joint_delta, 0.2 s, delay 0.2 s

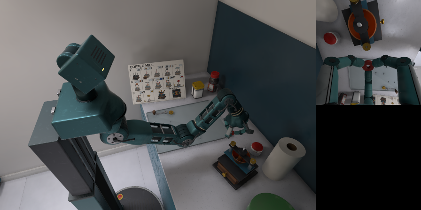R joints -5 55 88 -18 -106 -163, 626 16 225, 0 0 -100, -92 38 1, 22, tips 0 -20 135, 16 9 135, -17 10 135. Torso joints 701. Base. Camera 180 -501 991, 11 72 -68, 98 -19 -4

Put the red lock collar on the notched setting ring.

R574568393489538522486t500504497i494495496m506494496 B500500500
